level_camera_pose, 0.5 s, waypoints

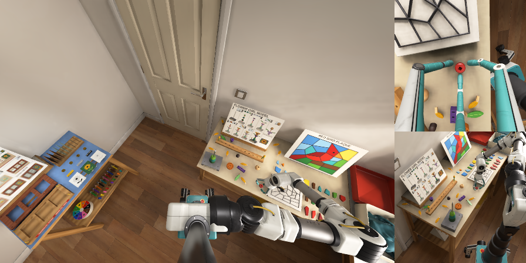R 510 1143 143, 0 100 0, -92 0 -40, 41, tips 0 -27 199, 23 13 199, -23 13 199. Base. Camera 1154, -1 87 49, 100 1 0
R628786286500600500408500460041t500500500i500500500m500500500 B500500500

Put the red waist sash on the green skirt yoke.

R628786286500600500409499459008t500518497i479489496m520489496
